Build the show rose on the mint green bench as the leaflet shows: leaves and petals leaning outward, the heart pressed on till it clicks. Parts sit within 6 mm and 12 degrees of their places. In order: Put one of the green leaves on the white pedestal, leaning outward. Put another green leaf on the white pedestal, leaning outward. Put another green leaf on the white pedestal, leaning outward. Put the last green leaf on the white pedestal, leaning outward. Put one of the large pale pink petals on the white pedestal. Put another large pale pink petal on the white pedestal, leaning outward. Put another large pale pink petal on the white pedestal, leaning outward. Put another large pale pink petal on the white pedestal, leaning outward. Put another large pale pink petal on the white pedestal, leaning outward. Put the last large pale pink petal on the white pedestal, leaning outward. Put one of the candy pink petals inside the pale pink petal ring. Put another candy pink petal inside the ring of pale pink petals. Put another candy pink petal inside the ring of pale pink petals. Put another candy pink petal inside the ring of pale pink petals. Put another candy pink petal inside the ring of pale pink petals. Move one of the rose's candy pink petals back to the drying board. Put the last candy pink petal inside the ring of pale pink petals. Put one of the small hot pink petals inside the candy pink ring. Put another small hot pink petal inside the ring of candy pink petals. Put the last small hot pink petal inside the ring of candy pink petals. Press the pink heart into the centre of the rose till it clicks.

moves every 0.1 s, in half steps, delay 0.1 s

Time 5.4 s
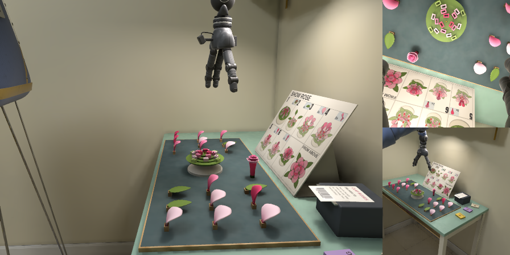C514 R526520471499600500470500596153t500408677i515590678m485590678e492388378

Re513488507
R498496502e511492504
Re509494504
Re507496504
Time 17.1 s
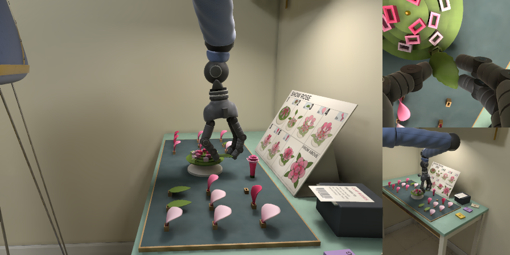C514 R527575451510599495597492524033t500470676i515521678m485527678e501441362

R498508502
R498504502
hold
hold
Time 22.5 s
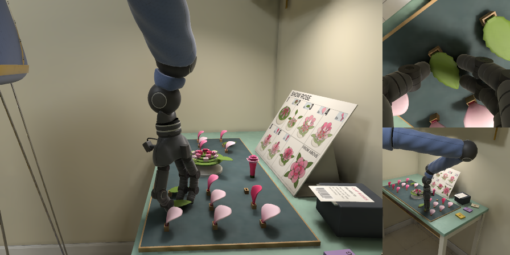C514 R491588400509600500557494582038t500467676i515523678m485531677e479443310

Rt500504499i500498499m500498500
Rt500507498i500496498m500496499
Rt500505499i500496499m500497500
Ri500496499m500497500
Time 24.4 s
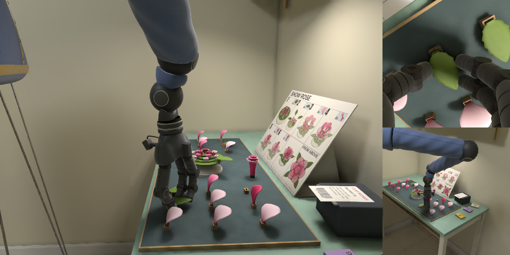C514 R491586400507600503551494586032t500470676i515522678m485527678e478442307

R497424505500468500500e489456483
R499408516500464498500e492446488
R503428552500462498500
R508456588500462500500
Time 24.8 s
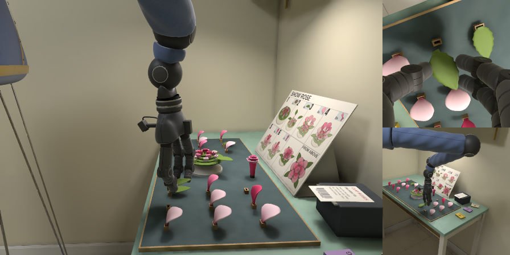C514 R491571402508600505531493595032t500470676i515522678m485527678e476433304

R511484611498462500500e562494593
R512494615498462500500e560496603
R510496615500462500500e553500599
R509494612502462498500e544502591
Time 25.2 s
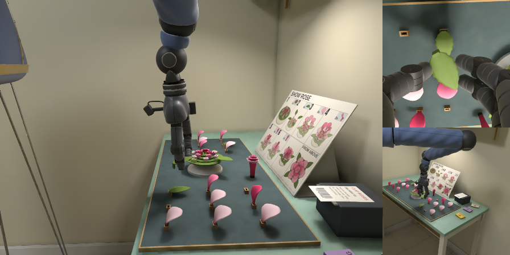C514 R494566423506600506503493600032t500470676i515522678m485527678e487430322

R509494604502462498500e537502586
R507498593502462498500e530502578
R506498569502462498500
R503498544502460498500
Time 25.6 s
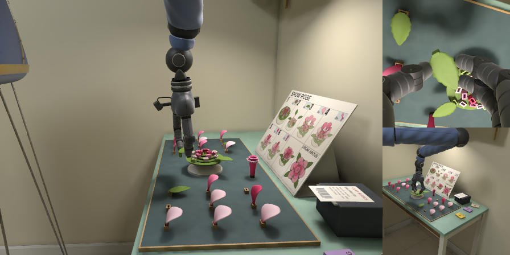C514 R496566445505600509475493597032t500470676i515522678m485527678e496430343

R500496518502448500500
R499496506502432500500e500486500
R500496500500420500500
R498496502500412500500
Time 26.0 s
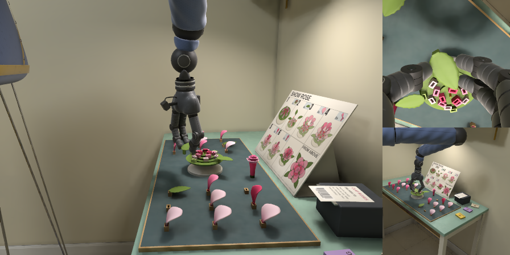C514 R497566451501599511439492579032t500470676i515522678m485527678e498428347

R498498502500406500500e504480519
R500498502500406500500
R499496504500404500500e508468539
R500496502500400500500
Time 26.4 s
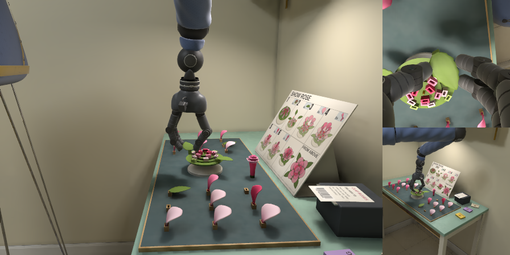C514 R497566451494599509403492522032t500470676i515522678m485527678e499423352

R500496502500400500500
R498498502498398500500e508470557
R497496503498398500500
R497496503498400500500e505464562
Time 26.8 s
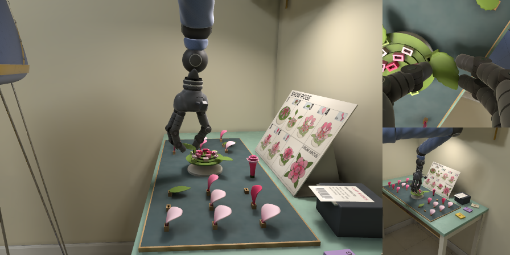C514 R497566451489599502414492450032t500470676i515522678m485527678e501416362

R498496502500400500500
R498496502500400500500
R498496502498406500500e503496533
R496498501498418500500e506542493
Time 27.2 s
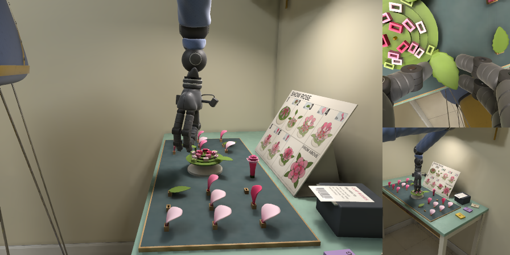C514 R497566451491599494472492404032t500470676i515522678m485527678e501408375

R496504501500436500500e506564473
R498512500500458500500e504548489
R498510502498478500500e504522501
Re503510507
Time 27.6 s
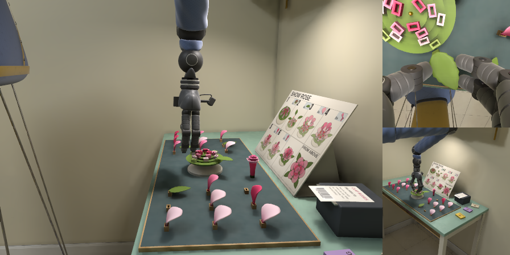C514 R497567451494599491519492402032t500470676i515522678m485527678e502416373

hold
R498498502500500498500
hold
hold
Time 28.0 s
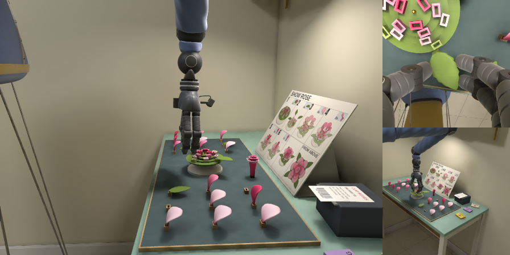C514 R497568451495599490523491403032t500470676i515522678m485527678e502417374

R498502500500498500500
R500508500500496500500e500526490
R500516502500496500500e501540486
R498522500e501542486
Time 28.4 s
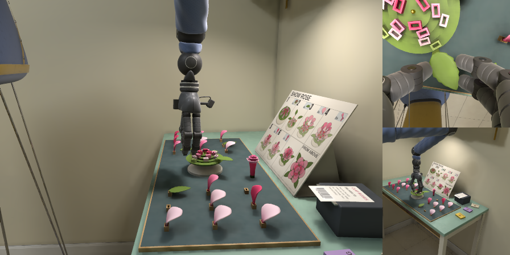C514 R497569451496599490525491403032t500470676i515522678m485527678e502419373

R500518500e501532494
R498514502
R497510503
R495512503
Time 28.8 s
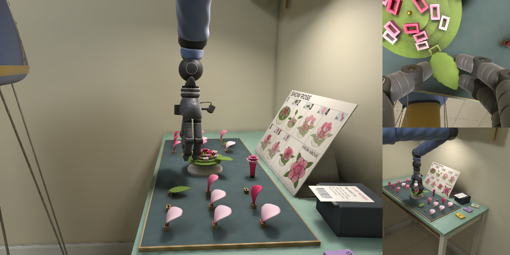C514 R498573450495599490525491404032t500470676i515522678m485527678e503425372

R498510502
R498510500
R498508500
R498506502
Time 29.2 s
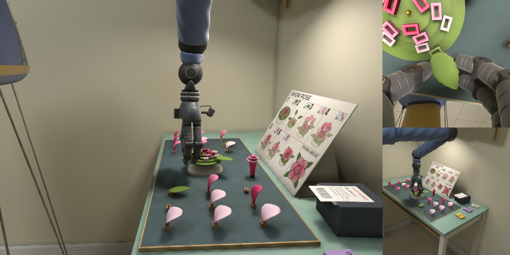C514 R497576451495599490525491404032t500470676i515522678m485527678e503427372

hold
hold
R498498500i500492498m500494498
R498498498t500505499i500496499m500497499
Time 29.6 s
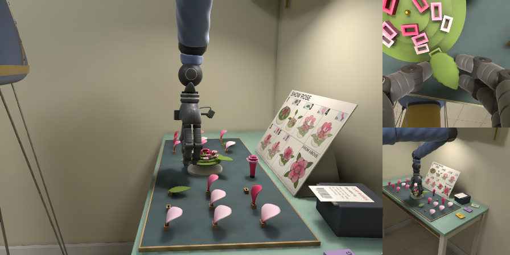C514 R497577451496599490525492404032t500470676i515522678m485527678e503428372

Rt500499500i500501500m500501500
Rt500498500i500502500m500502500
Rt500497500i500503500m500503500
Rt500497500i500504500m500504500
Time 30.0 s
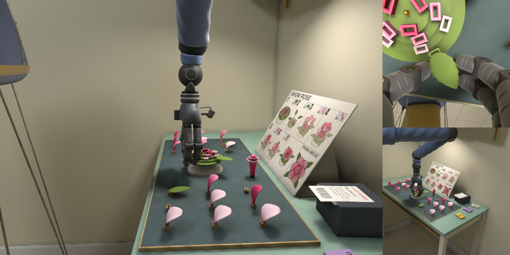C514 R498577450496599490526492404036t500468677i515523678m485529678e503428372

R498494502m500502500
R498486502
R498472502t500501500i500506500
R499460506500504500500
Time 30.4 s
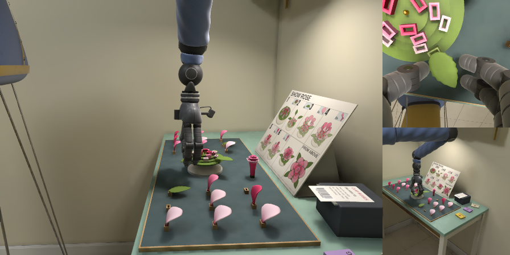C514 R498576450496599490525492404042t500465677i515526678m485532678e503427372

R509450524500528500500
R521448543500558500500
R531466558500580500500e503508517
R533488566500592500500
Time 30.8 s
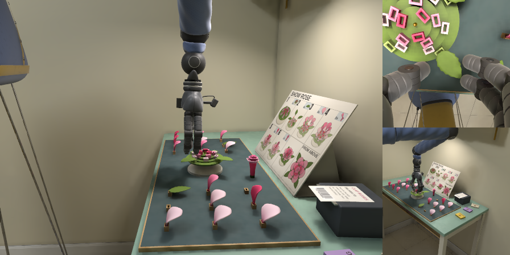C514 R500567455494599492504492400043t500466677i515532678m485532678e503424371

R534498569500596500500
R535498567502596498500
R534498569502598498500
R534498569500598498500e499542522
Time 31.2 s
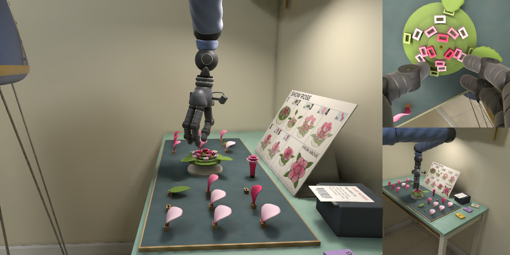C514 R508566469489599498439492421043t500466677i515532678m485532678e503431376

R534496569500596498500e502538531
R534496569501596496500e500540529
R534498571501598496500e498546530
R533498568503596497500e498540536
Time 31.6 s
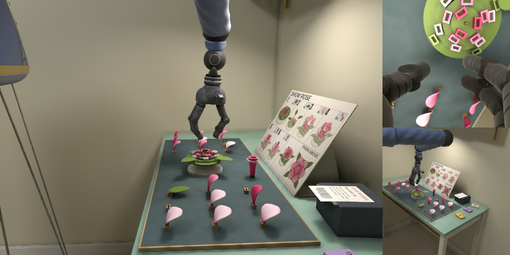C514 R516566484491599505402492483043t500466677i515532678m485532678e503440382

R533498568503596497500
R534498569501596496500
R533498568500596498500
R532496572500598498500
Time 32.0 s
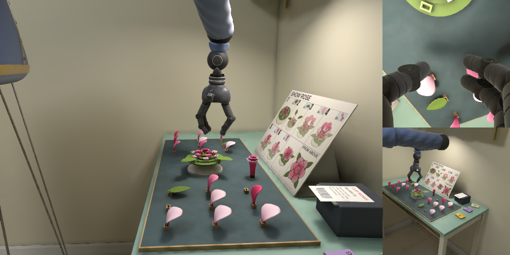C514 R524566498498600509415493552043t500466677i515532678m485532678e503448391

R532498570498598498500e490530578
R534496571498598498500e488522587
R534496573499598496500
R534498573499596496500
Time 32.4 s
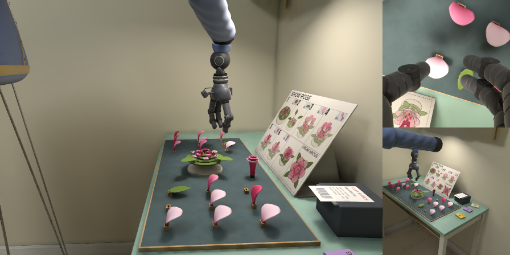C514 R533566513504600508471494596043t500466677i515532678m485532678e501454407

R534502571498596498500e470518610
R531510566498592498500e467500616
R522526550499566496500e468506591
R512538529501540496500
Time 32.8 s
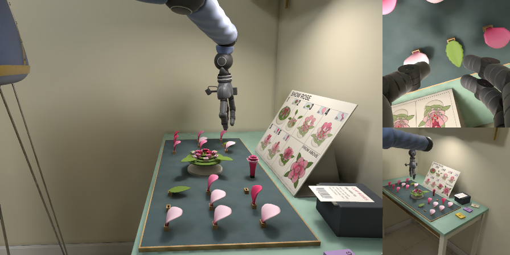C514 R540567528507600502541495591043t500466677i515532678m485532678e495457429

R504532511500518498500
R500518502
hold
hold
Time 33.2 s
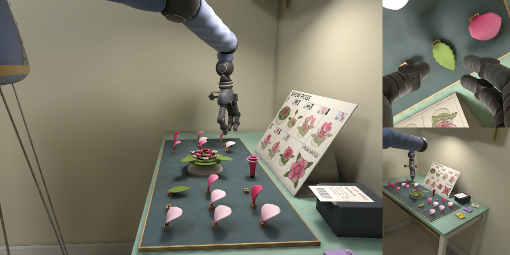C514 R543574532508600500557495582043t500466677i515532678m485532678e492460437

R498496502
R498498502500500498500
hold
hold
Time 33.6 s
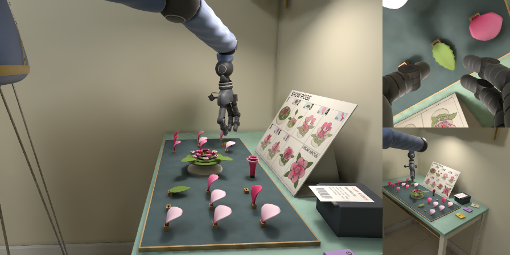C514 R543574532509600500557495582043t500466677i515532678m485532678e492460437

hold
hold
R498508500t500498500i500503500m500503500
R498524500
R498542500i500502500
